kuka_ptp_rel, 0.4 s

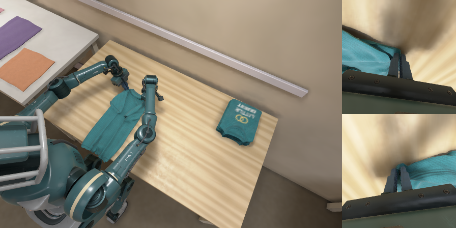R joints 80 6 -71 39 -103 92 120, 615 -86 824, -5 12 -99, -100 -1 5, 10. L joints 79 10 -72 40 -93 85 117, 626 87 824, -2 -29 -96, 100 1 -2, 5. Torso joints 296. Base. Camera 124 -480 1844, 42 20 -89, 49 -87 3

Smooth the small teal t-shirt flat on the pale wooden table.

R: PTP_REL {A1 1.71, A2 -2.39, A3 0.05, A4 -5.51, A5 -0.02, A6 -0.41, A7 -2.82}
R: GRIP(32.2)
L: PTP_REL {A1 1.63, A2 -2.88, A3 -0.04, A4 -5.96, A5 -0.05, A6 0.33, A7 -2.86}
L: GRIP(32.4)
